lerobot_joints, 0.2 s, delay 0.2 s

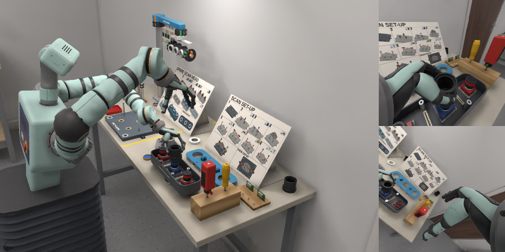R joints 46 132 -8 100 153 -90 42, 391 -404 1263, 0 1 -100, 100 0 0, 81, tips 13 -10 103, 18 89 104, 3 90 105. L joints 98 29 -88 93 54 -35 126, 504 -176 947, -18 -68 -71, -97 25 0, 45, tips 14 -9 105, 17 -66 105, 3 -67 105. Torso joints 210. Base. Camera -122 -1349 1746, 45 77 -46, 86 -50 1
{"right_j1.pos": 46.1, "right_j2.pos": 132.2, "right_j3.pos": -8.0, "right_j4.pos": 99.9, "right_j5.pos": 152.6, "right_j6.pos": -90.3, "right_j7.pos": 42.4, "right_grip.pos": 100, "right_thumb_x.pos": 12.7, "right_thumb_y.pos": -10.4, "right_thumb_z.pos": 103.3, "right_index_x.pos": 17.8, "right_index_y.pos": 89.0, "right_index_z.pos": 104.3, "right_middle_x.pos": 3.4, "right_middle_y.pos": 89.6, "right_middle_z.pos": 105.3, "left_j1.pos": 98.2, "left_j2.pos": 28.5, "left_j3.pos": -88.3, "left_j4.pos": 92.9, "left_j5.pos": 53.6, "left_j6.pos": -35.4, "left_j7.pos": 125.7, "left_grip.pos": 56, "left_thumb_x.pos": 13.7, "left_thumb_y.pos": -8.5, "left_thumb_z.pos": 104.6, "left_index_x.pos": 17.0, "left_index_y.pos": -66.0, "left_index_z.pos": 105.2, "left_middle_x.pos": 3.2, "left_middle_y.pos": -66.9, "left_middle_z.pos": 105.4, "t1.pos": 209.5, "forward.pos": 0.0, "left.pos": 0.0, "turn_left.pos": 0.0}

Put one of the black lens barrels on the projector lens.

{"right_j1.pos": 46.1, "right_j2.pos": 132.2, "right_j3.pos": -8.0, "right_j4.pos": 99.9, "right_j5.pos": 152.6, "right_j6.pos": -90.2, "right_j7.pos": 42.4, "right_grip.pos": 100, "right_thumb_x.pos": 12.6, "right_thumb_y.pos": -10.3, "right_thumb_z.pos": 103.3, "right_index_x.pos": 17.8, "right_index_y.pos": 89.0, "right_index_z.pos": 104.3, "right_middle_x.pos": 3.4, "right_middle_y.pos": 89.6, "right_middle_z.pos": 105.3, "left_j1.pos": 99.3, "left_j2.pos": 27.7, "left_j3.pos": -89.4, "left_j4.pos": 92.7, "left_j5.pos": 55.0, "left_j6.pos": -37.1, "left_j7.pos": 125.4, "left_grip.pos": 38, "left_thumb_x.pos": 14.7, "left_thumb_y.pos": -37.5, "left_thumb_z.pos": 98.6, "left_index_x.pos": 16.7, "left_index_y.pos": -47.3, "left_index_z.pos": 101.2, "left_middle_x.pos": 3.7, "left_middle_y.pos": -56.1, "left_middle_z.pos": 103.1, "t1.pos": 209.5, "forward.pos": -0.1, "left.pos": 0.2, "turn_left.pos": 0.0}
